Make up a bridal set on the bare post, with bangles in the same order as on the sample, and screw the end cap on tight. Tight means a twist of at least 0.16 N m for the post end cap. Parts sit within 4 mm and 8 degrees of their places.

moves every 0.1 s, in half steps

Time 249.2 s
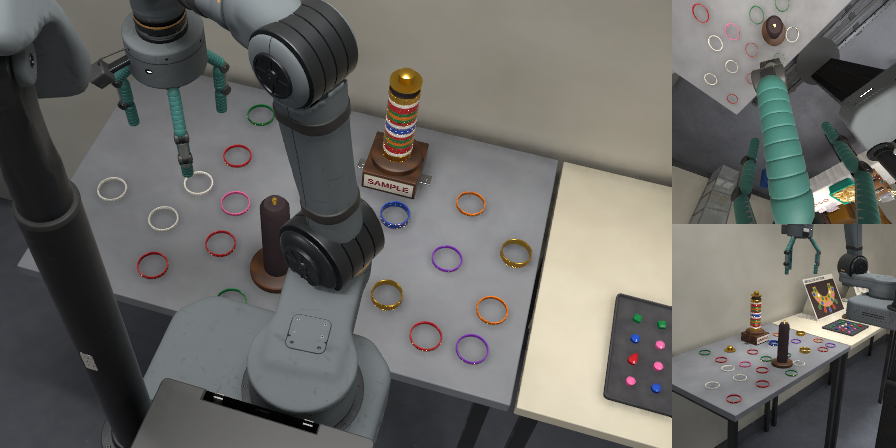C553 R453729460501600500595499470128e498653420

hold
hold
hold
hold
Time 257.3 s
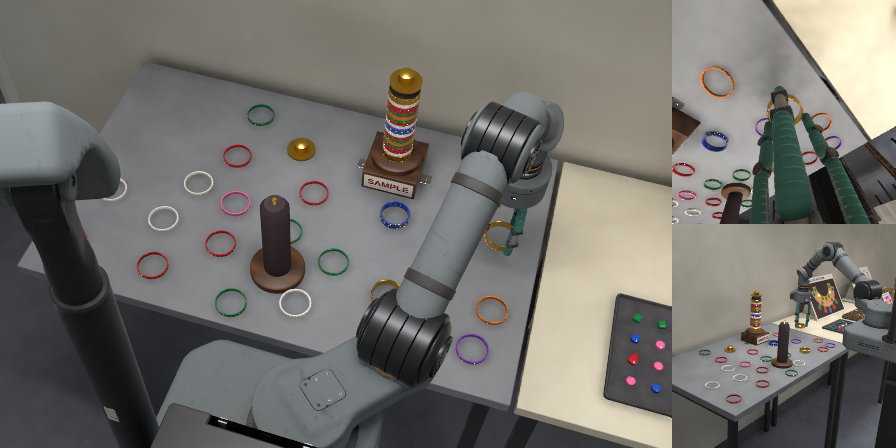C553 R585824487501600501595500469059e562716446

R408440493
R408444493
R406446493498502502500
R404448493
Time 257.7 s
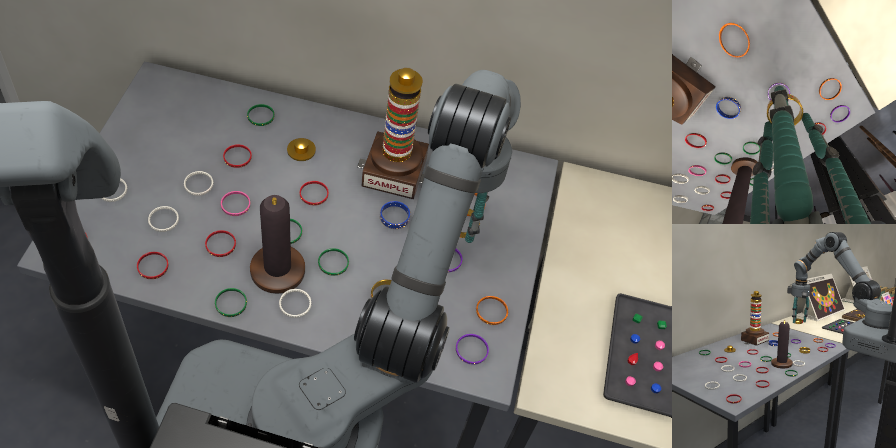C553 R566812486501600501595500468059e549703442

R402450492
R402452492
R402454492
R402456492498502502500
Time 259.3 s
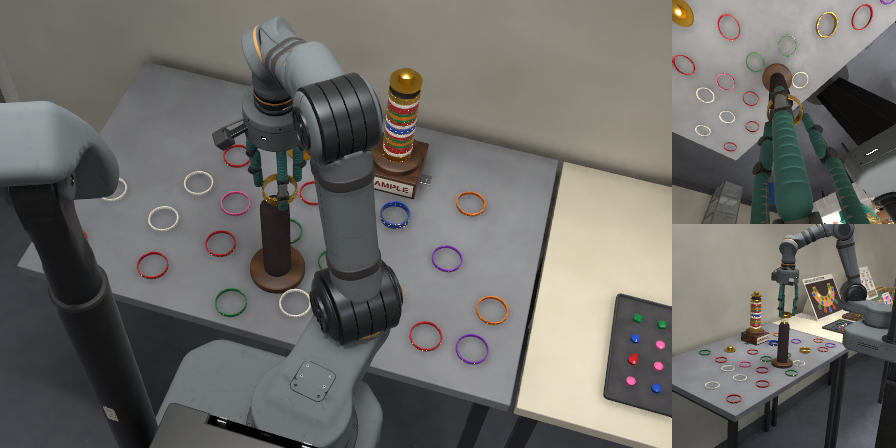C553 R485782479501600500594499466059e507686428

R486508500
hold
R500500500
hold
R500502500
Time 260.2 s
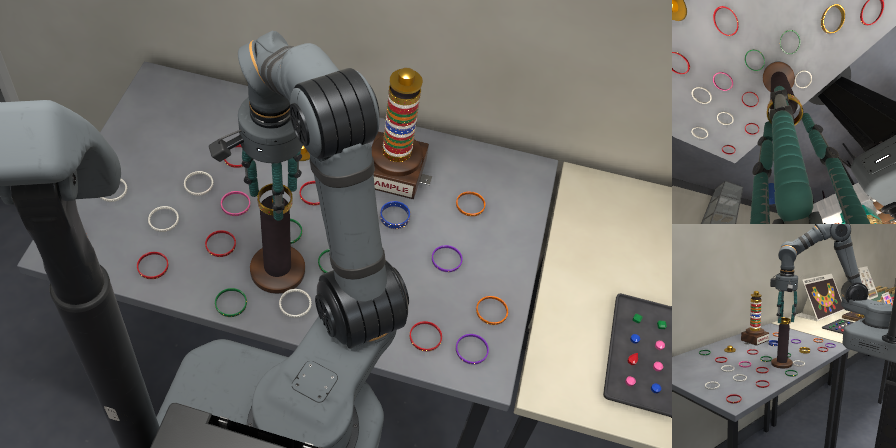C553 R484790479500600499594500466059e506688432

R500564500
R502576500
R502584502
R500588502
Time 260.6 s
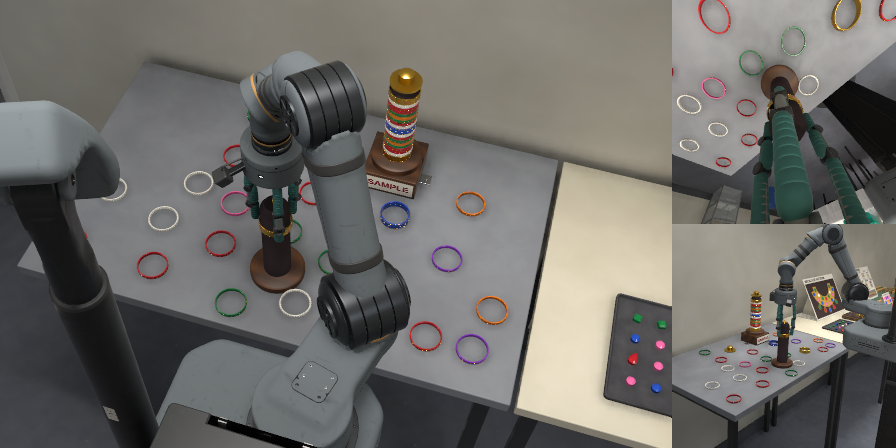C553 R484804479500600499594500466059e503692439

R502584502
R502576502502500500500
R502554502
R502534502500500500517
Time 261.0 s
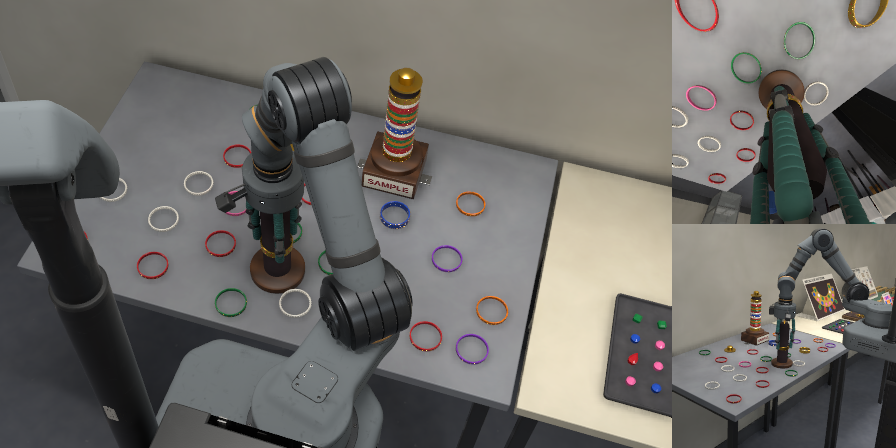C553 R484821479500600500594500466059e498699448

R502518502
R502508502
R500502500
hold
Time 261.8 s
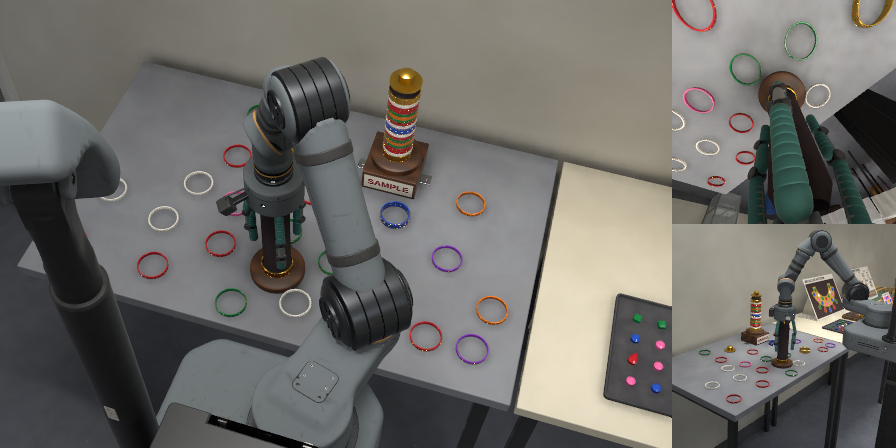C553 R484823479500600500594500466076e498700449

R500482500
R500458500
R500428500
R500406500
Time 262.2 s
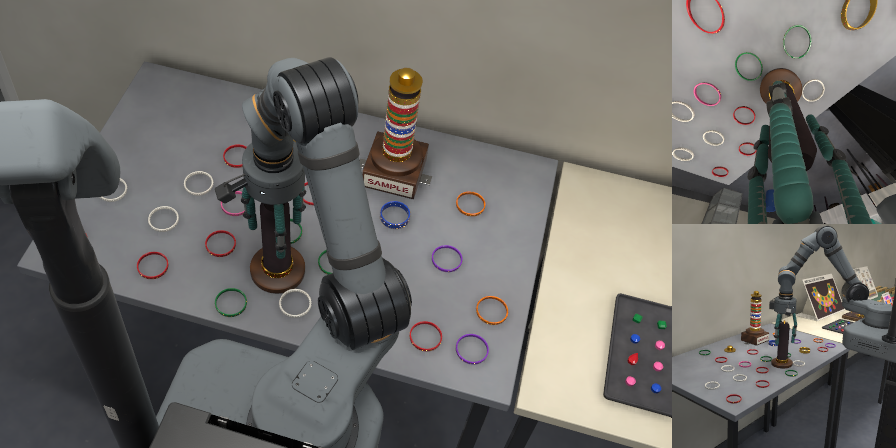C553 R484812479500600500594500466076e500695444

R498396500500500500500
R498396500
R500398500
R500402500
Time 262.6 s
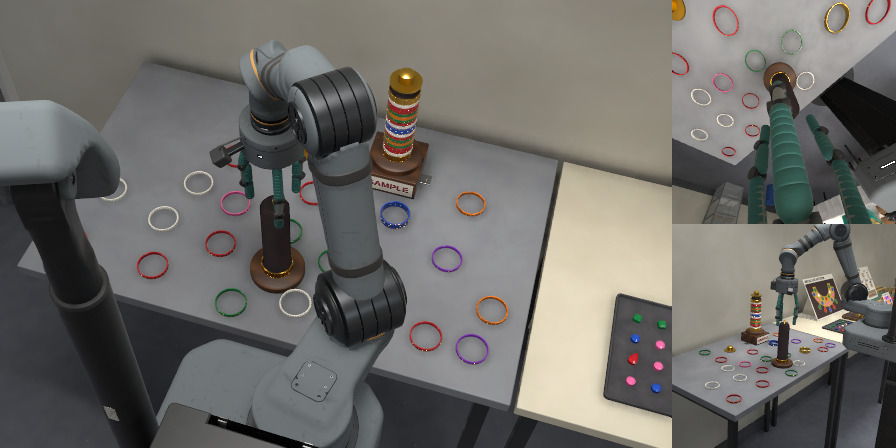C553 R484789479500600501594501466076e505688432

R492424503
R481454509
R456494524
R432528535
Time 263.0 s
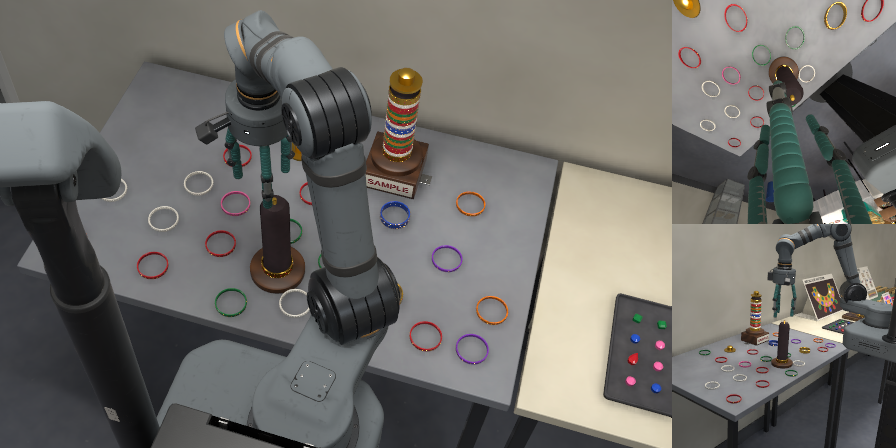C553 R478782483500600500594500466076e503687431

R421550541
R419558541
R422562539
R424564540
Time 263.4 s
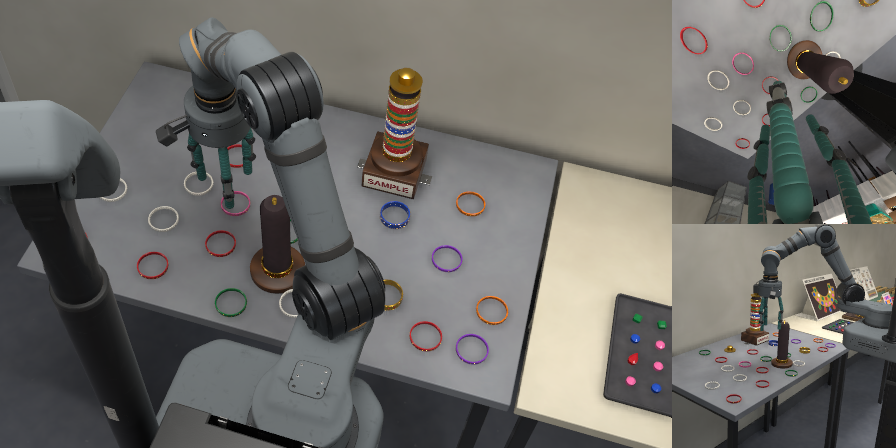C553 R461795491501600499594499466076e489694444

R424566540
R426570538
R426572538e443560545
R428572538
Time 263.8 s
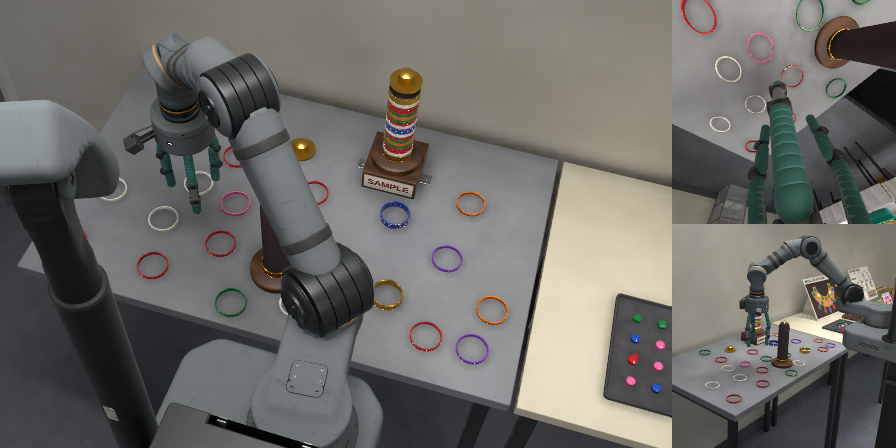C553 R445810499501600499594499466076e475706456

R430572537
R430574537
R437574534
R447568529
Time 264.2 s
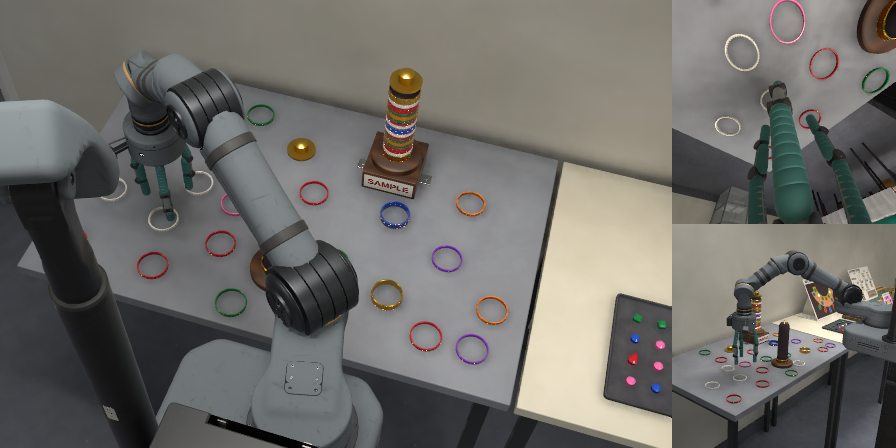C553 R431825506501600499594499466076e462721464

R465552521
R480534511
R491516505
hold
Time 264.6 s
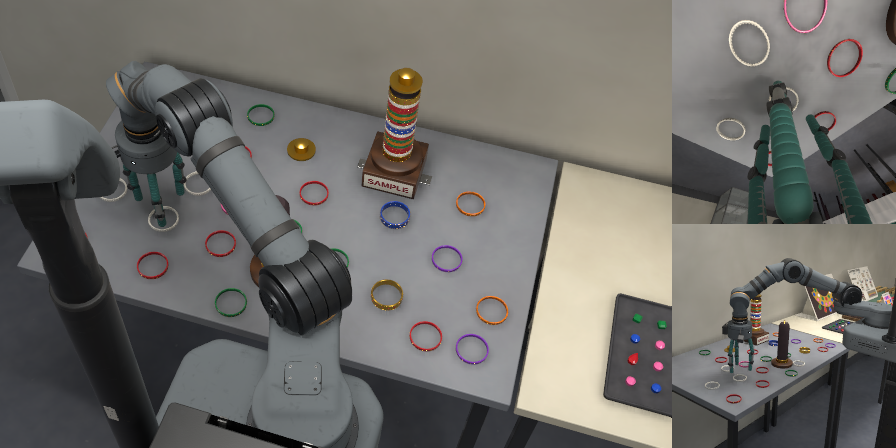C553 R427832508501600500594499466076e457728467

hold
hold
R500510500
R502522498
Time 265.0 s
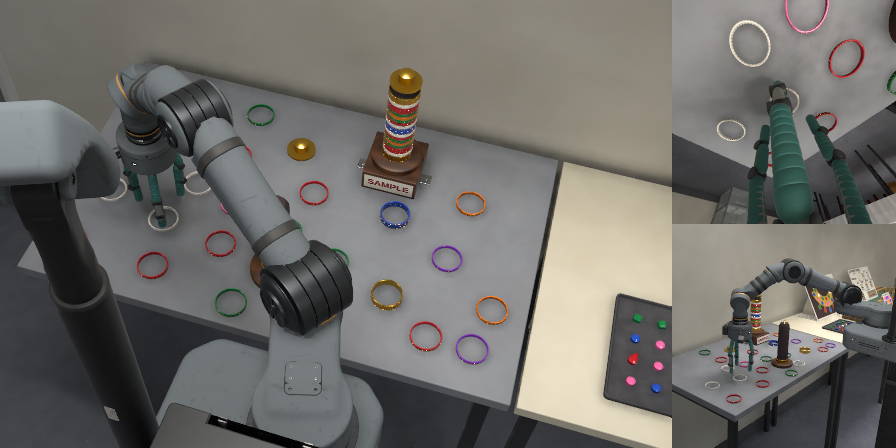C553 R427833508500600500594500466076e457729467

R503534496
R500542498
R500534498
R500522500500500500479
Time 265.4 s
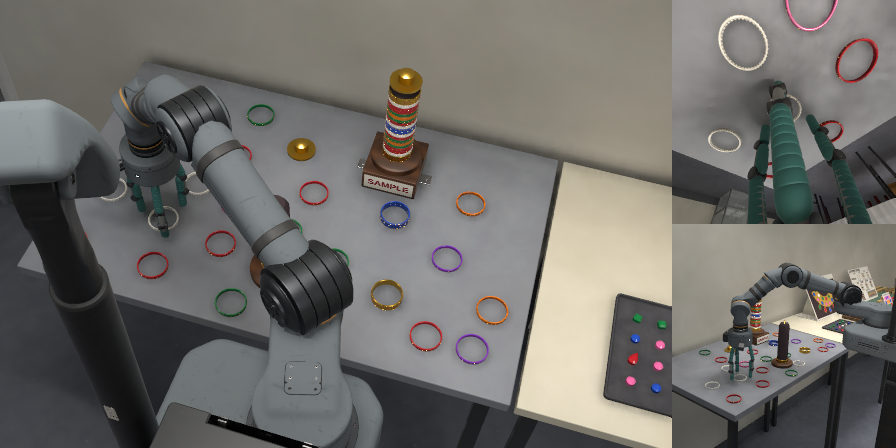C553 R428840508500600500594500466076e456733468

R500512500
R500508500
hold
hold
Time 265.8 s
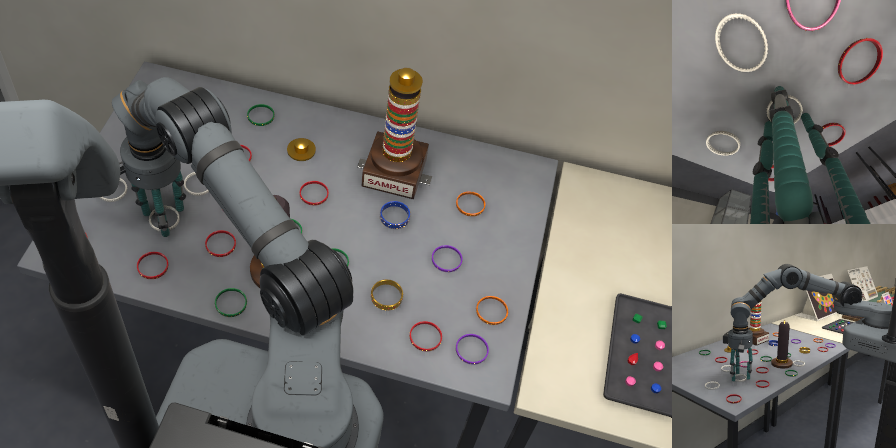C553 R428842508500600500594500466058e456734468

hold
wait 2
R500482500
R505462497
R522438489
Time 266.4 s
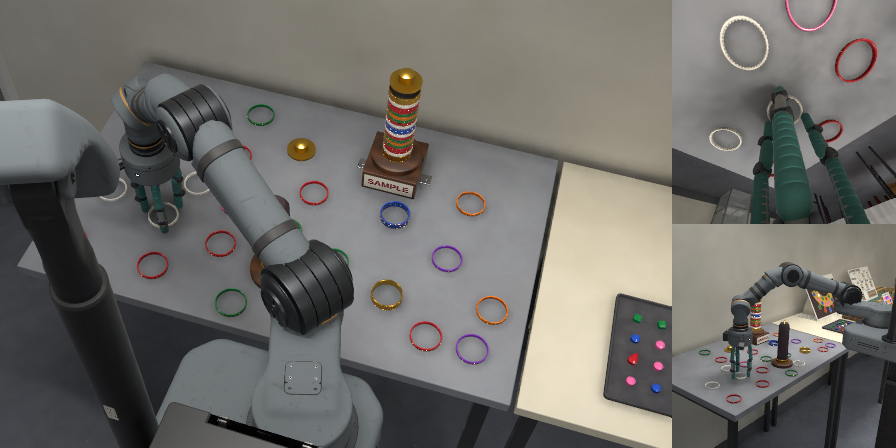C553 R428838507500600500594500466058e457731467

R541422480
R554416475
R559420470
R561422468
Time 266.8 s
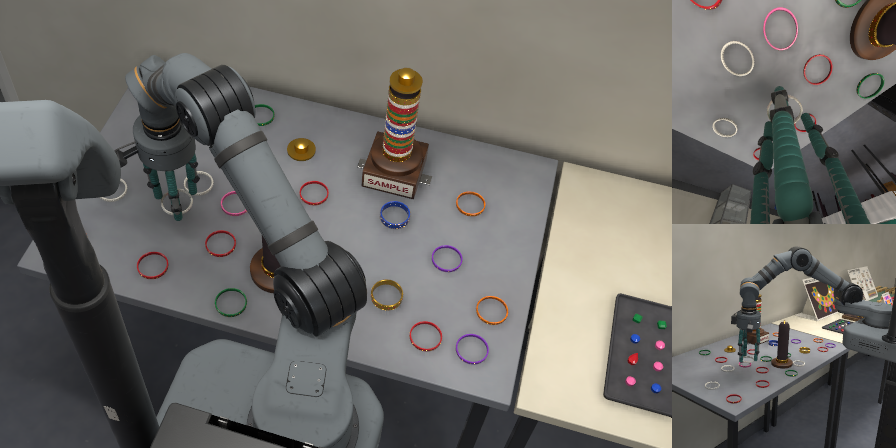C553 R438821503499600501594501466058e467715461

R563424466
R565426467
R567428467
R570430465
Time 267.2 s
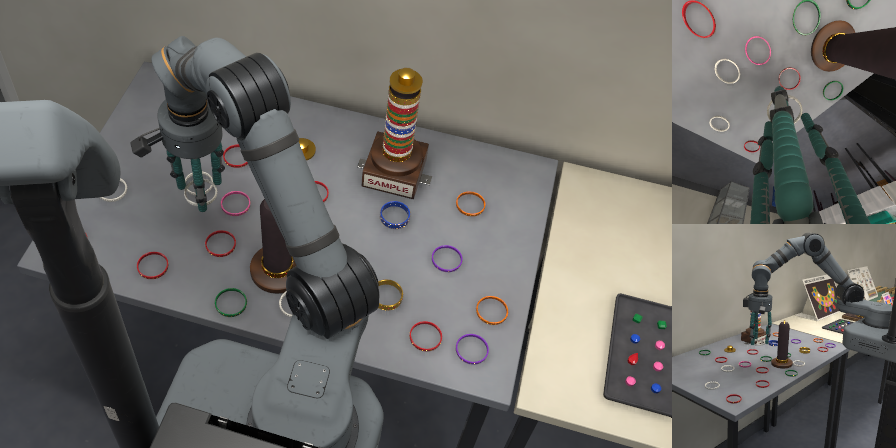C553 R452804496500600501594501466058e480701452

R570430463
R572432464
R572434464
R574438462
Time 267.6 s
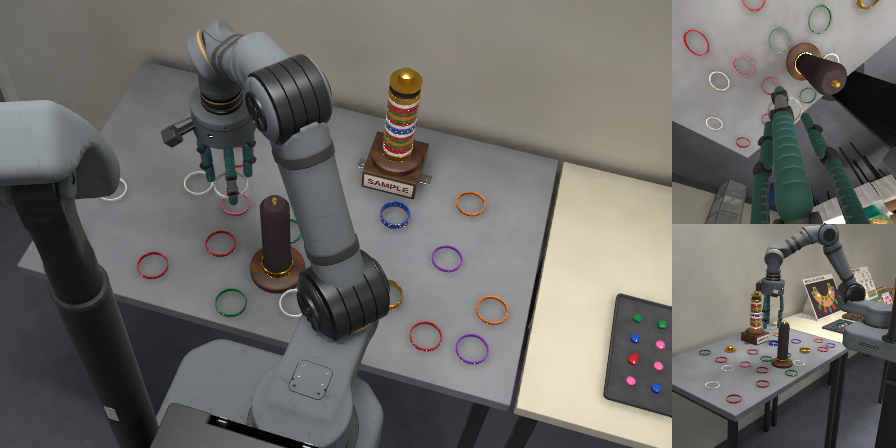C553 R467790488500600501594501466058e494692440

R576446462
R572462464
R563480468
R541502480
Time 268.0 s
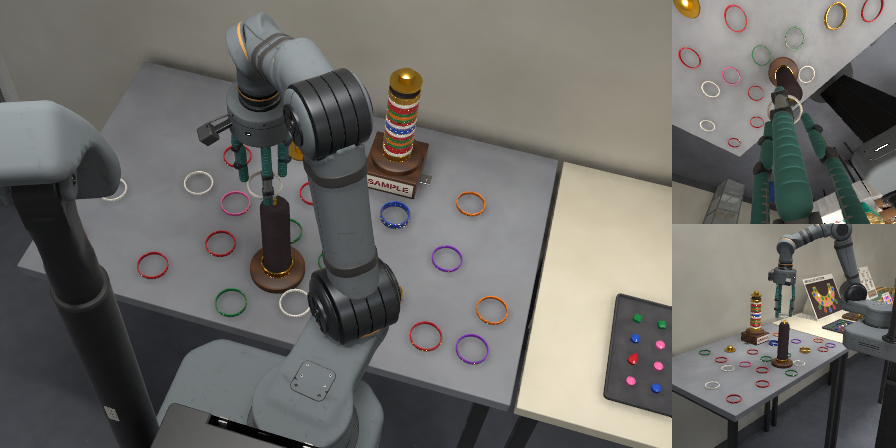C553 R482781481500600501594500466058e505686430

R519516491
R505516497
hold
hold
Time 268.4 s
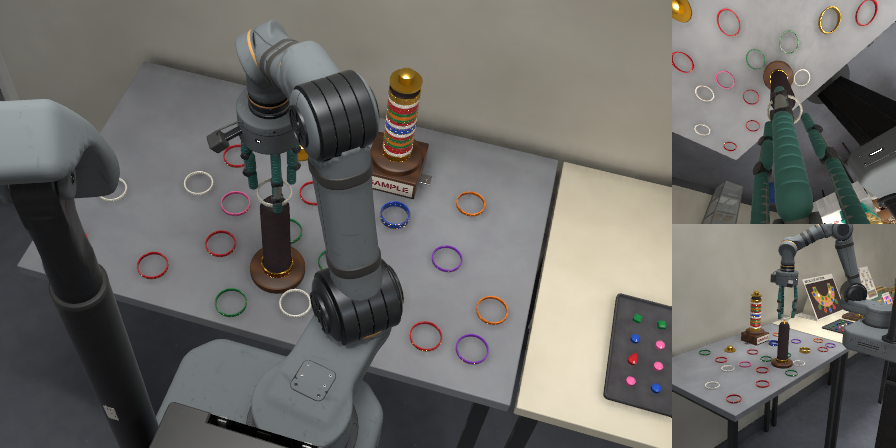C553 R484783479500600500594500466058e506686429

hold
R502514502
R500530502
R500544500
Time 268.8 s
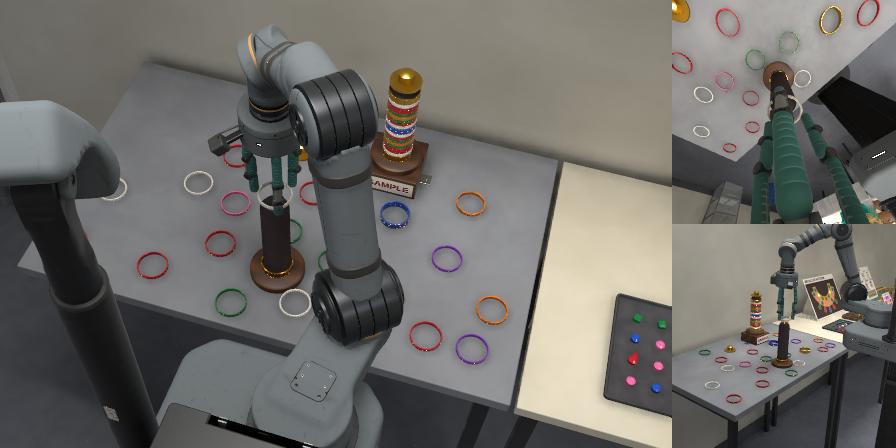C553 R484786479501600499594499466058e505687431

R500550500
R500562500
R500574500
R502584502e491528537
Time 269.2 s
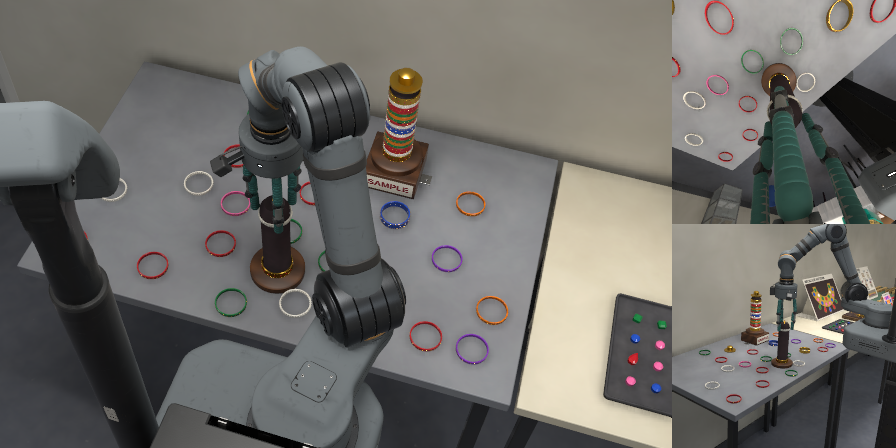C553 R484800479500600499594499466058e503690437

R502586502
R502582502
R502574502
R502556502
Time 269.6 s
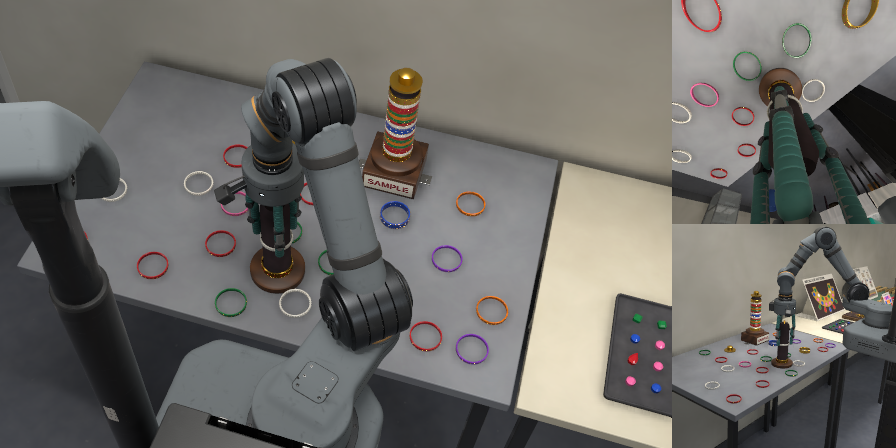C553 R484818479500600499594499466058e499698446

R502534500502500500517
R502516500
R502508502
R500504502
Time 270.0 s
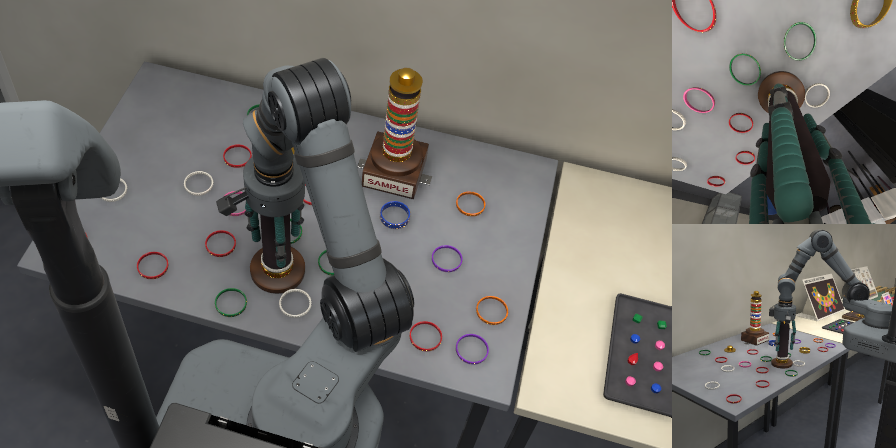C553 R484823479500600500594500466070e498700449

hold
hold
hold
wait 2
R500482500
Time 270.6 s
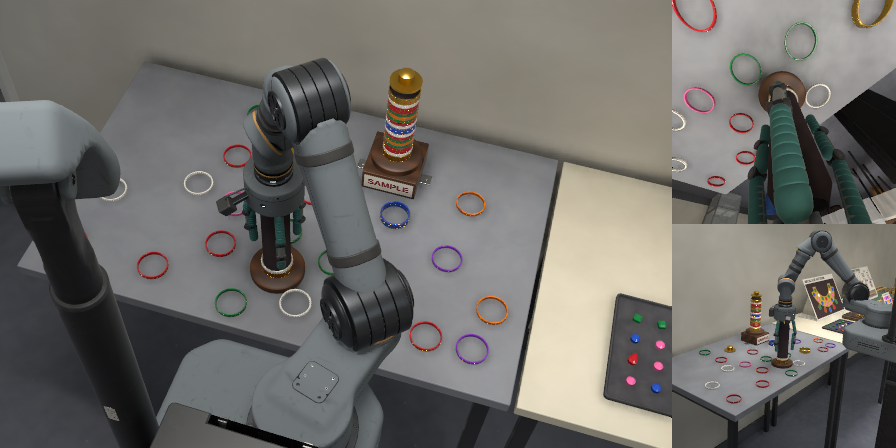C553 R484823479500600500594500466075e498700449

R500460500
R500432498
R500410498
R500398500
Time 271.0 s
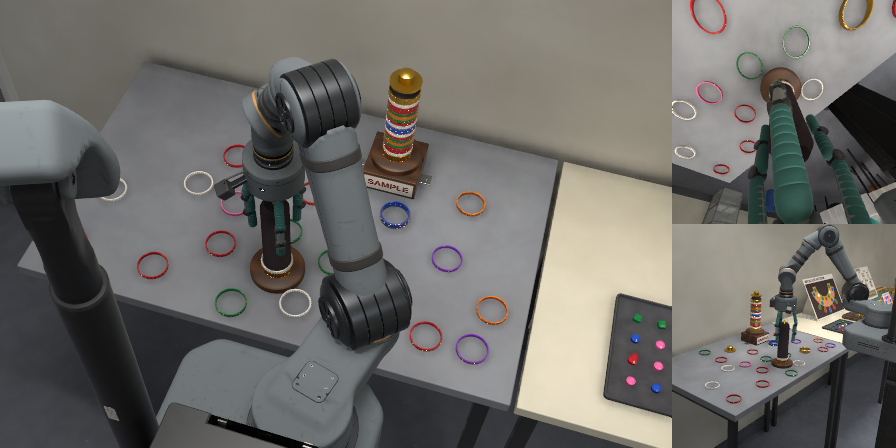C553 R484809479500600501594500466075e502693441

R498396500
R498398502
R494408503498500500500
R479434509
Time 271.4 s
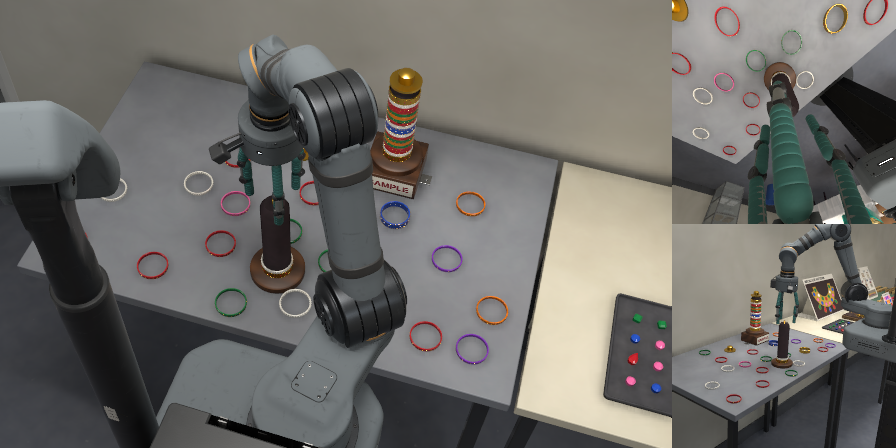C553 R484787480500600501594501466075e506687431

R463468519
R445514529
R435552533
R435572533
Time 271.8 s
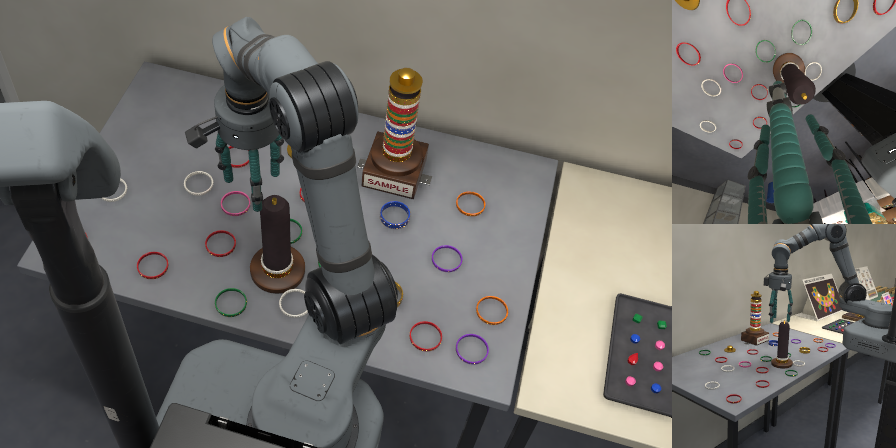C553 R473788485500600499594500466075e498690437

R441582532
R447588529
R452590526
R456594522
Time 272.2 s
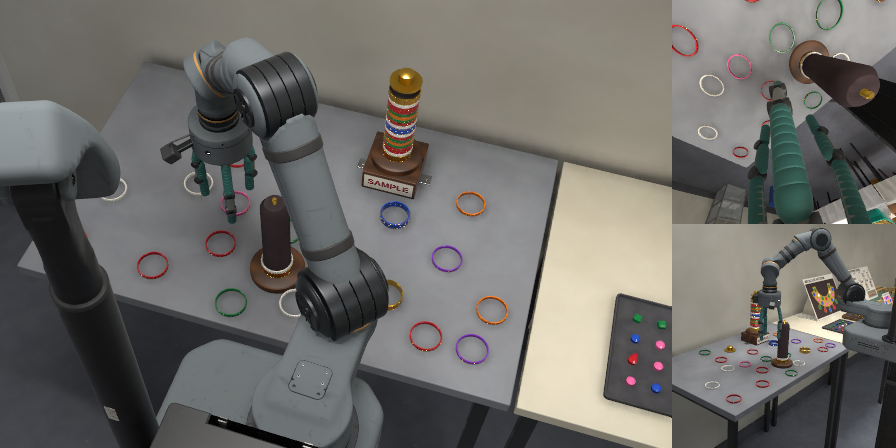C553 R463804490501600499594499466075e486699450

R463596519
R476594513
R489586507
R498564502
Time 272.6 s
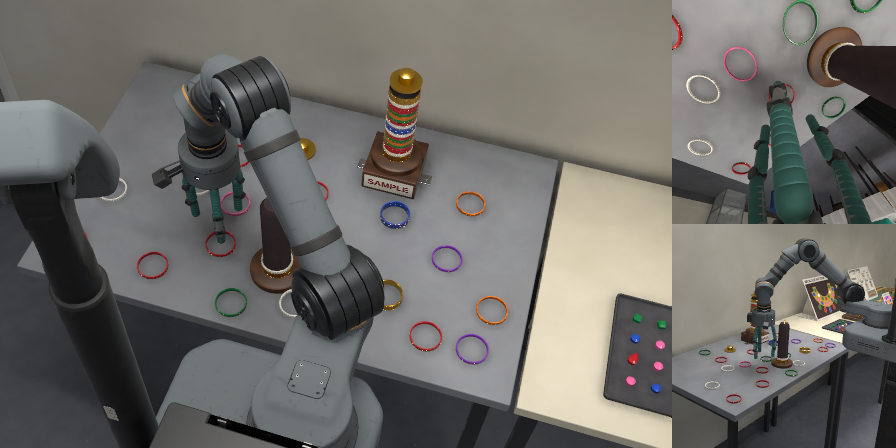C553 R456826494501600499594499466075e478710459

R500540500e501528508
R500518500e504516503
hold
R500500500
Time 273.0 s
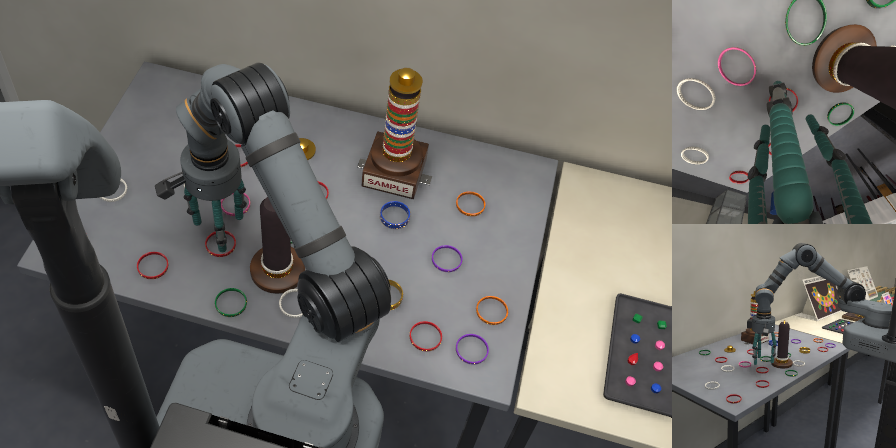C553 R457831494500600500594500466075e478714460

hold
R500502500
R500510498
R498522498
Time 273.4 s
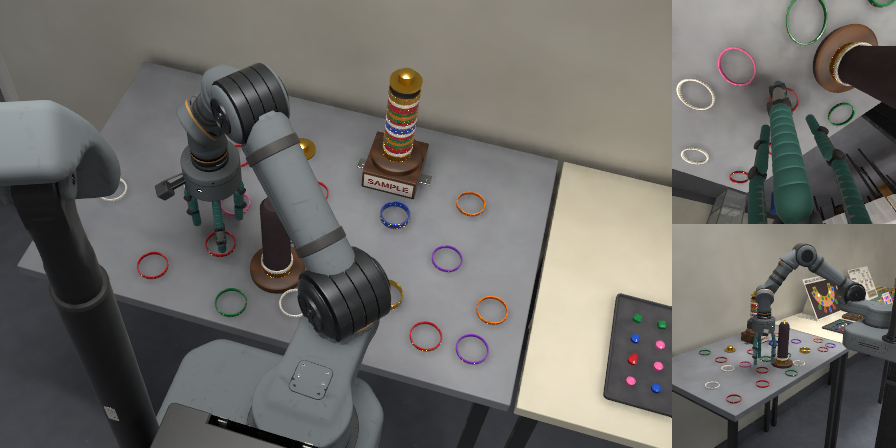C553 R456832494500600500594500466075e478714460

R498534498
R498542500
R500536500
R500522500502500500479
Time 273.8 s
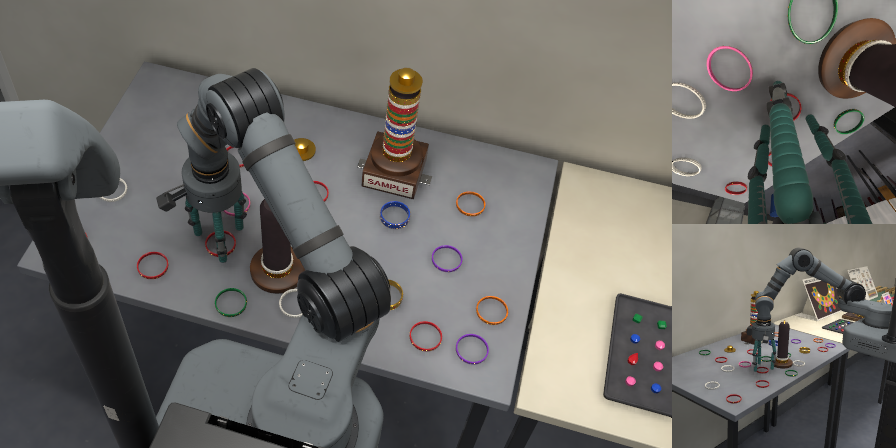C553 R456840493500600499594500466075e476719463

R500512500
R500506500
hold
hold
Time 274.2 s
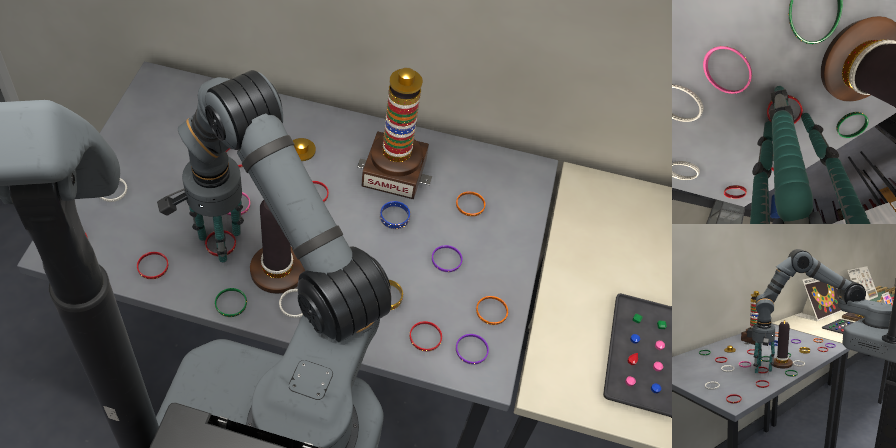C553 R456842493500600500594500466058e475720463

hold
hold
hold
R500482500
R500458500
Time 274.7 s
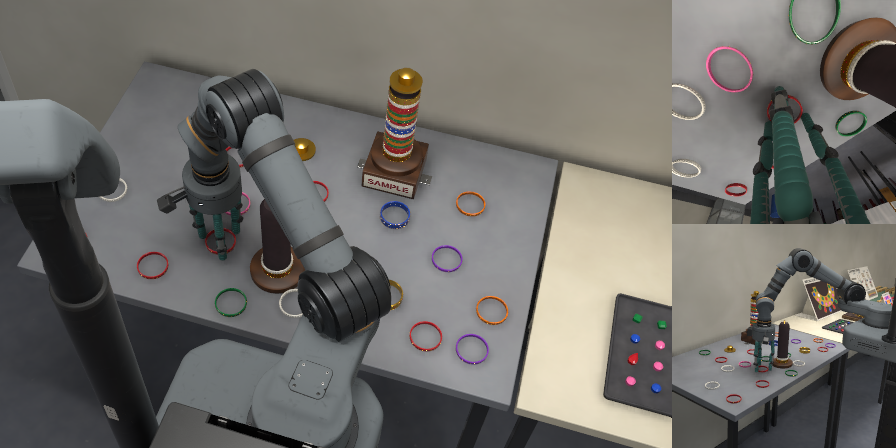C553 R456839494500600501594500466058e476719463

R500426498
R503404496
R505392497
R509392493
